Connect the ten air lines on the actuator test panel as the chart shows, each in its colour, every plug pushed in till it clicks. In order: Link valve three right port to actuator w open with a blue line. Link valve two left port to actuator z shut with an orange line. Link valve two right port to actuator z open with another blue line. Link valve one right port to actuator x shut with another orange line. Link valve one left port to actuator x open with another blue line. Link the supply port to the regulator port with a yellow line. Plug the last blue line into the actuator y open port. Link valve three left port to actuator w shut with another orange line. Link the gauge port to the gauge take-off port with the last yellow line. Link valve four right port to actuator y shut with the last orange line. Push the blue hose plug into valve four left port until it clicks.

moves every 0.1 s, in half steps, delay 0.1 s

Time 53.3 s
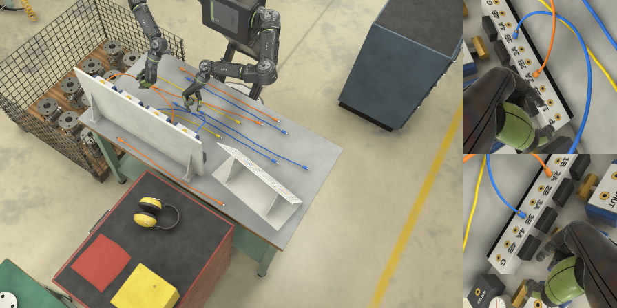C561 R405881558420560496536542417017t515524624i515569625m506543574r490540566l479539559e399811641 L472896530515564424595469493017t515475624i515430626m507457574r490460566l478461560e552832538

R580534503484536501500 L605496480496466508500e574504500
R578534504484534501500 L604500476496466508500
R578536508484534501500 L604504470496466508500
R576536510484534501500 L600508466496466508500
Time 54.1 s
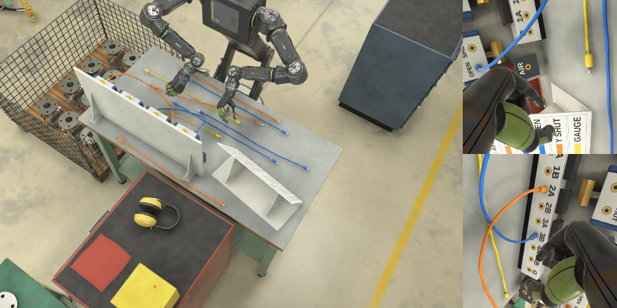C561 R438898562424562522488519403017t515524624i515569625m506543574r490540566l479539560e419824613 L517898518542563435589484542017t515475624i515430626m507457574r490460566l478461560e586835542

R565548522484534501500e558572463 L589522451495466510500e559512527
R563548524484534501500e550594475 L587524449496468508500e547508527
R552554529484534501500e543606488 L583528447496468508500
R538556530484532501500e540584494 L579530444493468510500
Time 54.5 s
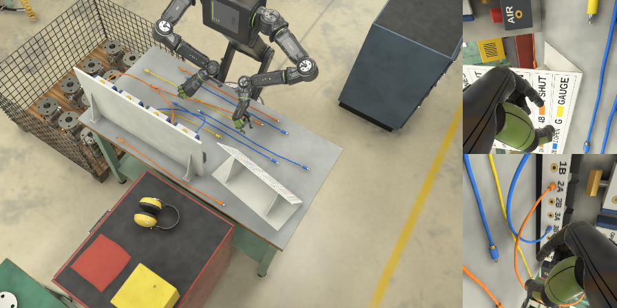C561 R453908567431564533463508407017t515524624i515569625m506543574r490540566l479539560e431840605 L537904507553564444577491563017t515475624i515430626m507457574r490460566l478461560e599837548

R519554521488526501500e532556498 L579534440495468510500
R494546500492516502500e518542503 L577538440496470508500
R473538486496508500500e499542512 L575542440496476506500
R461528486e483534519 L569546442498484504500
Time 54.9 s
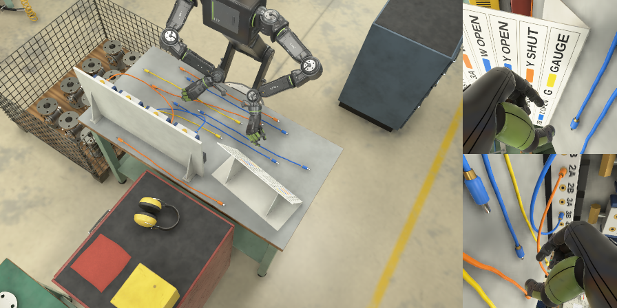C561 R455920569436567539448500415017t515524624i515569625m506543574r490540566l479539560e437854605 L555912494560566455561498579017t515475624i515430626m507457574r490460566l478461560e604839552

R457516490e477524519 L561544451498490504500
R461510490498500500500e481522517 L550540463498496502500
R469504488e487516513 L537532476
R479500489500500500500 L521518485
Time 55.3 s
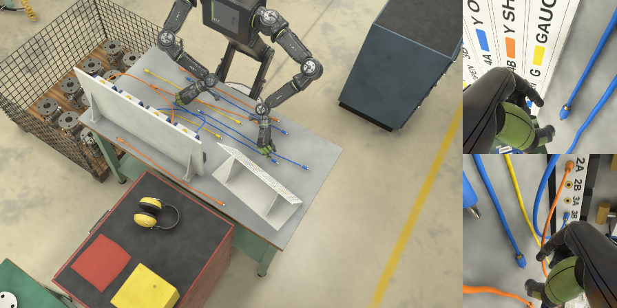C561 R447924566437567539447500415017t515524624i515569625m506543574r490540566l479539560e433860609 L568922484562567459556500583017t515475624i515430626m507457574r490460566l478461560e605842553

R486500493 L508508494
hold
R498498502
hold
hold
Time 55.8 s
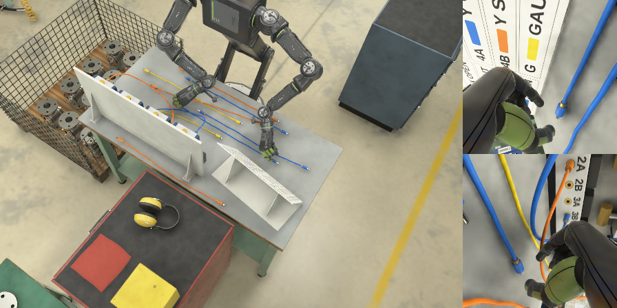C561 R444924564437567539447500415017t515524624i515569625m506543574r490540566l479539560e432861610 L570924483562567458556500583017t515475624i515430626m507457574r490460566l478461560e605842553

hold
hold
R498498504 L496498502
R496498504
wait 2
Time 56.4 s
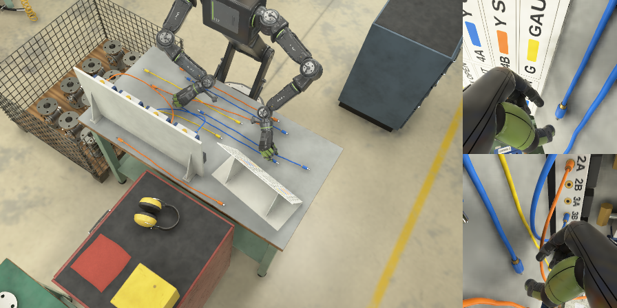C561 R444924564437567539447500415017t515524624i515569625m506543574r490540566l479539560e432861610 L569924482562567458556500583017t515475624i515430626m507457574r490460566l478461560e605842553

R500498502
hold
R500504502 L498502502
R502512502 L498510500
R502520500 L498518498
R502522500e510522505 L500520498
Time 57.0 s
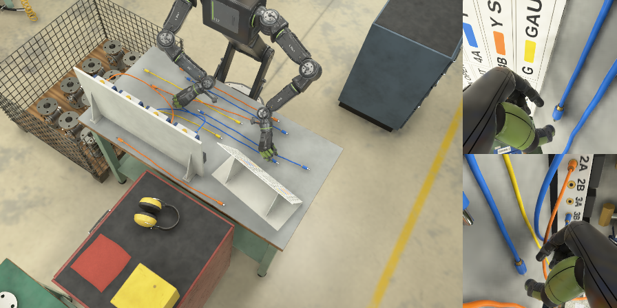C561 R444926564437567539447500415017t515524624i515569625m506543574r490540566l479539560e432862610 L569926482562567458556500583017t515475624i515430626m507457574r490460566l478461560e604843552

R500520502e508526506 L500518502
R500518504e506524508 L500516504
R500514504e506520508 L500512502
R500510502e506518508 L500510502
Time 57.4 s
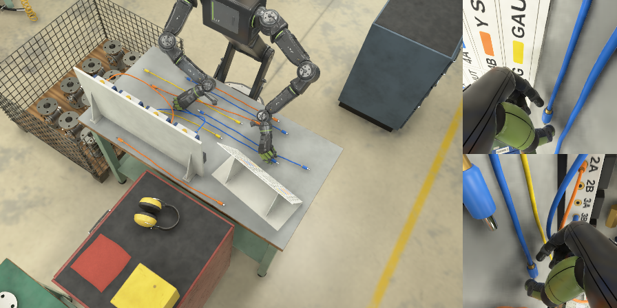C561 R444931564437567539447500415017t515524624i515569625m506543574r490540566l479539560e434866611 L569930482562567458556500583017t515475624i515430626m507457574r490460566l478461560e602845551

hold
R500502504
Rt500502500i500497500 Lt500497500i500504500
Rt501504500i500495500 Lt500495500i500506500
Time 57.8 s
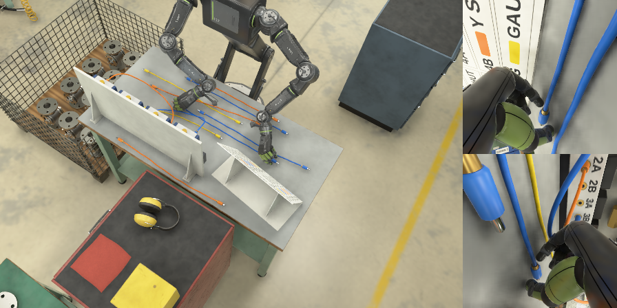C561 R444932564437567539447500415017t514525624i515569625m506543574r490540566l479539560e434869612 L569931482562567458556500583017t515475624i515430626m507457574r490460566l478461560e601846551

hold
Rt501504500i501494500 Lt501496500i501507500
Rt501504500i501494500 Lt501496500i501507500
Ri501494500 Li501507499
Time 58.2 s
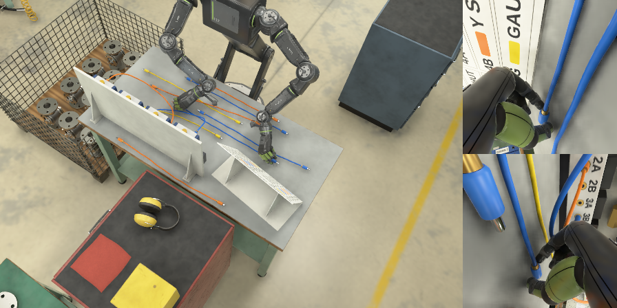C561 R444932564437567539447500415011t514528624i515565626m507543574r490540566l479539560e434869612 L569931482562567458556500583009t515470624i515436626m507457574r490460566l478461560e601846551

Rt501503500i501493499 Lt500496500i501508499
Rt500503500i501492499 Lt500496500i501507499
Rt500503500i501492499 Lt500499500i500502500
Rt500504500 L500500502t501495499i501506498r500500499l501500499
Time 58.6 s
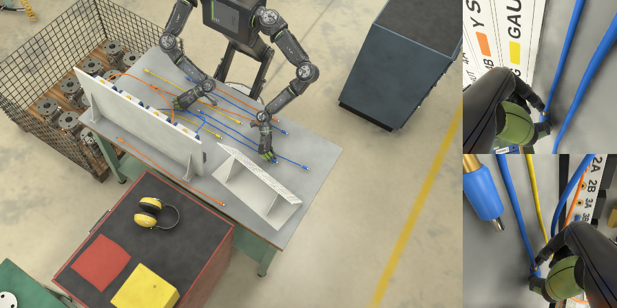C561 R444932564437567539447500415005t515532624i515560626m506543574r490540566l479539560e434869612 L569931482562567458556500583004t515468625i515441626m507457574r490460566l478461560e601846551

Rt501500500i501496499 Lt501491497i502510496m500500497r500500497l501500497
Rt501506499i502491498m500500499l500500499 Lt501489496i502512495
Rt501510497i502487496m500500497r500500497l500500497 Li502511496m500500497r500500497l501500497
Rt501512496i502485495l501500497 Lt501488497i502513496m500500497r500500497l501500498
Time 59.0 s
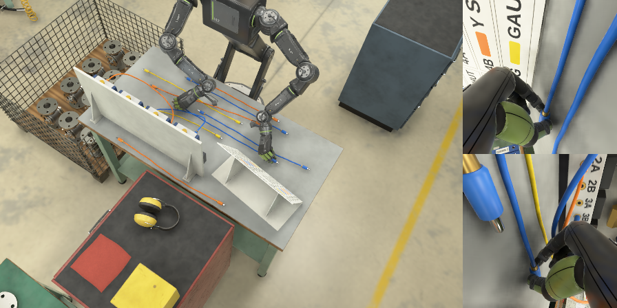C561 R444931563437567539447500415004t515533624i516559626m507544574r490540566l479539559e434869612 L569931482562567458556500583003t515467624i516442625m507457571r490460563l479461557e601846551

Rt501512497m500500497r500500497 Lm500500497l500500498
Rm500500497r500500497l501501497 Lm500500497r500500497l500500498
Rm500500497
Ri502485495m500500497r499500497 Lm500500497r500499497l500499498
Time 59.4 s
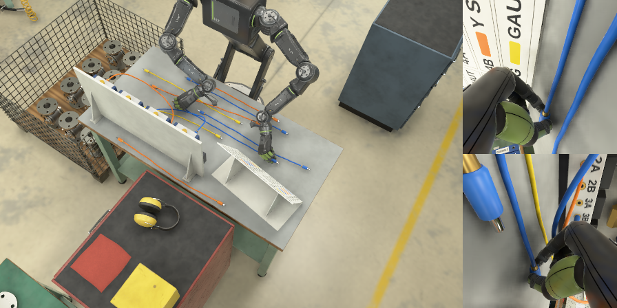C561 R444932563437567539447500415002t515534624i516558626m507544570r491540561l479540555e434869612 L569931482562566458556500583002t515466624i516442626m507456568r490460560l479461555e601846551

Rt501512496m500500497r499500497l500500498
Rt502513496i503484495m500500497l500500498 L500500504t501487496i502514495m500500497l500499498
R504498506t502519493i504478491m500500497r500501498 L502496508t502481493i503520492m500499498r499499499
R507494510t502520493i504477491m500500497r500501498l500501499 L503492514t503480493i504520492m500499498r499499499
R515488517i504476490m500501498l500501499 L507482524t503481493r500499499l500499499
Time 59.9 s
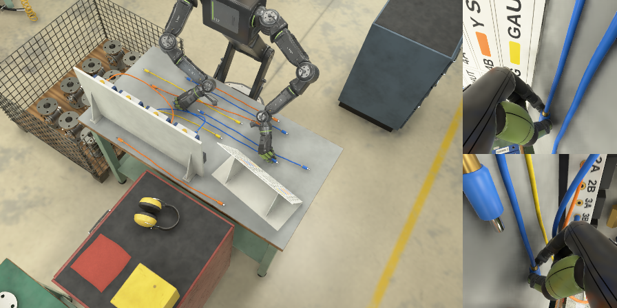C561 R444931564437567539447500415002t515534624i516558626m507544566r490540558l479540553e434869612 L569931482562567458556500583002t515466624i516442626m507456564r490459558l479459552e601846551

R525480523t503520493m500501498r500501499 L506472534t502488496i502514495m500499498r500499499
R529470518t503516495i501481493r500501499l500501499 L502464542t502491497i499510496r500499499l500499499
R532466508t502510497i502488496e515476481 L497458548r500499499
R536462508r500501499e518444465 L501454552t502488496i501512496
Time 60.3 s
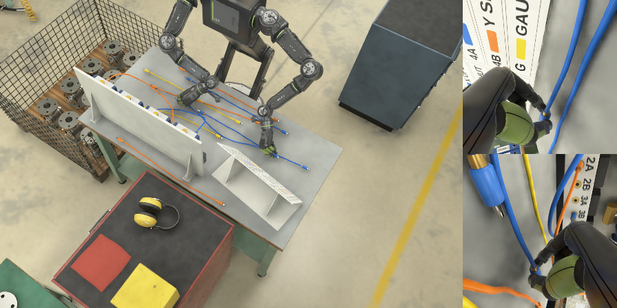C561 R449928567437567539447500415002t513534624i516557626m507545563r490541557l478541551e434868612 L570927489562567458556500583003t515467624i516442626m507455562r490458556l478458551e607844554

R535458518t502511497i502487496r500502499e518424459 L507450558500502498500t502486496i502514496
R523452521502496500500t502514496i502485495e508426470 L495442562502508496500t502484495i503516495
R507448516506490500500t502516495i503483494e493438486 L471434560502516496500t502482494i503518493m500500501
R486448503510482499500t502518494i503481492e474456501 L445438559502524494500t502481493i503520491
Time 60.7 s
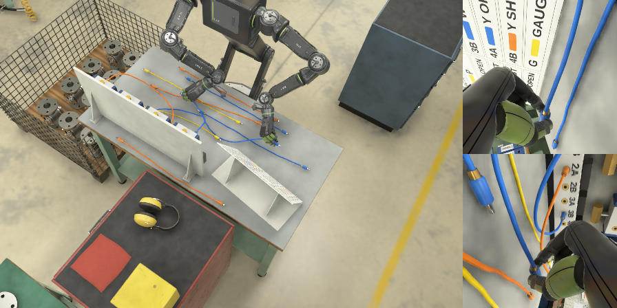C561 R456919570436567538449500414003t513533625i516557626m507545563r490543556l478542551e437855605 L570916500561566457558499581003t516466624i516442626m507455562r490457556l478458551e615840561

R469454488512474499500t502513496i503486495e461464510 L429446558504528492500t502480493i503521491
R459460480514470499500t501511497i502488496e459462514 L417456553504530492500
R453466477514470501500 L411466553504532492500
R449472477514470501500 L407472551504532492500t502481494i503519493
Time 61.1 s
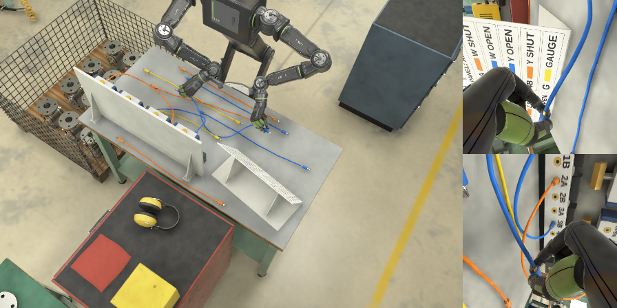C561 R450909568430564532465508407003t513533624i516557626m507545563r490543556l478542551e429846607 L555905512554565447573494568003t515466624i516442626m507455563r490457556l478458551e615838561

R449478481514470499500t501512497 L405478549504530494500t501487496i502513495m500500499
R445478483514468499500t501511497e448472533 L401482545502530494500t501491498i501510497e435496450
R443480487514468499500t501512496 L401486543502530492500
R443480489514468499500 L400486538504532492500
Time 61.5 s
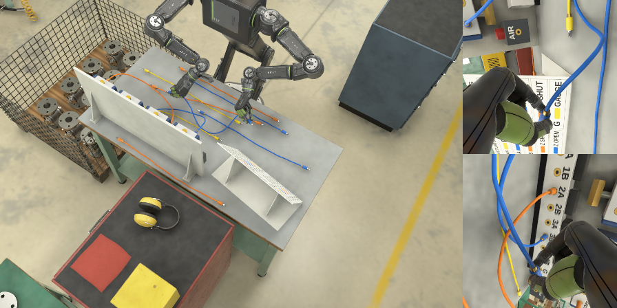C561 R439904562424561522487518403003t513533625i516557626m507545563r490543556l478542551e419838612 L534900521544564437586489549003t515466624i516442626m507455562r490457556l478458551e604838552

R442480491512470499500t501512497 L398490536504532494500t502490497i502510497
R442480493512470499500t501512497 L396494530504530494500
R442478495514470501500t501514496i503485494 L398496528504530492500t502489496i502511496m500500501e414494469
R440476499514468501500t501511497i502488496 L396496526504532494500e415486475
